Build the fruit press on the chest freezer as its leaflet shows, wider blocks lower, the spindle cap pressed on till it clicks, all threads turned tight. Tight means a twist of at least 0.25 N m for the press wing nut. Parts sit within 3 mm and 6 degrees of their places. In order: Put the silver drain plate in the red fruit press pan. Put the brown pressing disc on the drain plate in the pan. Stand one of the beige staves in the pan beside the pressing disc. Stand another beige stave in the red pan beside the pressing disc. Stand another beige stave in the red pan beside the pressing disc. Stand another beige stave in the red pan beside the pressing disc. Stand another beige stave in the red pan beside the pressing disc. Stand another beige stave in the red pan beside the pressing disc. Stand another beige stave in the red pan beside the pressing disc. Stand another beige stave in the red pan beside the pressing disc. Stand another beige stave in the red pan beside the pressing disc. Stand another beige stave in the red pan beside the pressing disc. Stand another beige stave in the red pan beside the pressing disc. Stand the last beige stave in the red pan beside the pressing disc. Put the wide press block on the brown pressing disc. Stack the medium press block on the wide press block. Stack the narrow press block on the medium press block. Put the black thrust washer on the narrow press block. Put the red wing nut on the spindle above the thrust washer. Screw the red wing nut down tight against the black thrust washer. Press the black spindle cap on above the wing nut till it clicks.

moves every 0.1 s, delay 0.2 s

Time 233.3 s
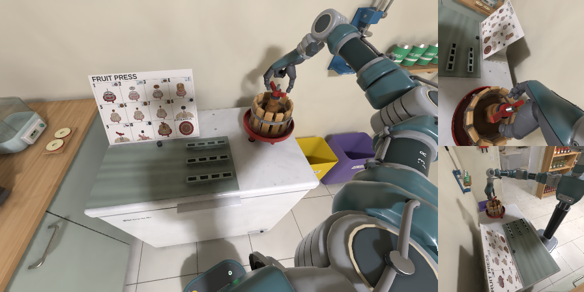C551 R555588395503600497413504550058t515511625i524582625m506587625r490540566l479539559e596555308

R499499499501529501500t501512499i499495500m500495499r500500498l500500498
R499499499500531500500t500501500i499500500m500499500r499500500l499500500
R498499499500532500500t501496500i500503500m500498500r500500501l500500501
R498499500500532500500t501493500l500500501
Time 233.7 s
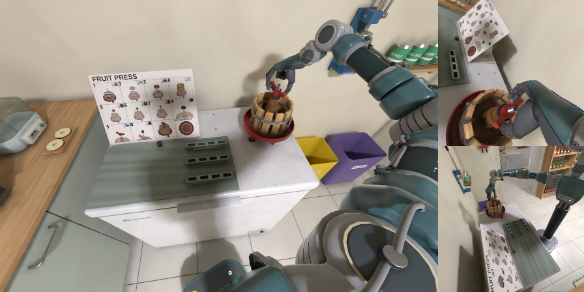C551 R555589395498600500434499575048t515517624i523578625m507583625r490540565l479539559e601555302

R499500500500532500500t501494500
R499500500500532500500
R499500499500532500500t501498500m499500500
R500499499500532500500
